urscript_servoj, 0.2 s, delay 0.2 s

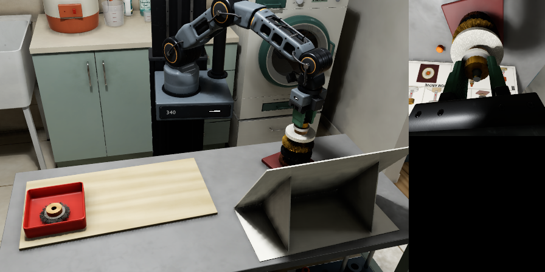R joints -36 42 65 0 73 12, 518 335 188, 0 0 -100, -41 91 0, 33. Torso joints 524. Camera 1489 -114 814, -82 12 -57, 12 99 4
servoj([-0.6314, 0.7262, 1.1361, 0.0022, 1.2817, 0.2067])
rq_move(166)
set_torso([0.524])

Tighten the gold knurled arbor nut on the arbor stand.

servoj([-0.6306, 0.7269, 1.1328, 0.0029, 1.2906, 1.1161])
rq_move(255)
